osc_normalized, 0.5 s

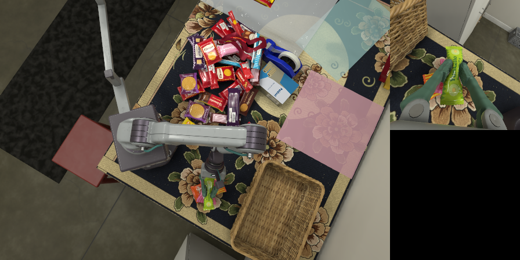R 181 -260 99, -33 -73 -60, -91 41 1, 14. Camera 159 -140 1007, 4 14 -99, 96 -27 0

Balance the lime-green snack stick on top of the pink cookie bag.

[0.008, 0.010, -0.108, 0.000, 0.000, 0.000, 0.72]
